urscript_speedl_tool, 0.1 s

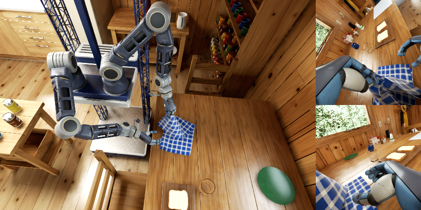R 20 977 462, 84 38 39, 43 -3 -90, 50, tips 13 8 104, 18 71 106, 4 71 106, -10 71 102. L 85 839 548, 0 100 0, -50 0 87, 0, tips 16 -32 104, 18 -44 106, 4 -42 106, -10 -39 103. Camera 1116, 2 81 59, 100 -2 0

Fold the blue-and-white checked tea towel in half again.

speedl(in_tool([-0.032, -0.162, -0.039, -0.79, 0.04, 0.26]), a=5) # right
rq_move(97) # right
set_thumb([0.000, 0.000, 0.000]) # right
set_index([0.000, 0.000, 0.000]) # right
set_middle([0.000, 0.000, 0.000]) # right
set_ring([0.000, 0.000, 0.000]) # right
speedl(in_tool([0.000, 0.000, 0.000, 0.00, 0.00, 0.00]), a=5) # left
rq_move(255) # left
set_thumb([0.000, 0.000, 0.000]) # left
set_index([0.000, 0.000, 0.000]) # left
set_middle([0.000, 0.000, 0.000]) # left
set_ring([0.000, 0.000, 0.000]) # left
